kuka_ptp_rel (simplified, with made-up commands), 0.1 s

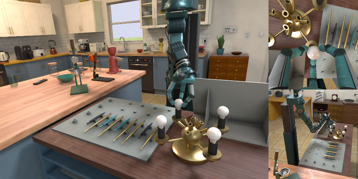R joints -17 22 124 23 -107 139, 483 141 169, 24 -10 -97, -39 -92 0, 37, tips 0 -26 152, 24 14 152, -23 13 153. Torso joints 743. Base. Camera 1201 335 481, -82 -48 -31, -49 87 -6

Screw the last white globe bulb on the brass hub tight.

PTP_REL {A1 -0.56, A2 -0.08, A3 0.16, A4 -1.71, A5 0.43, A6 1.42}
GRIP(21.0)
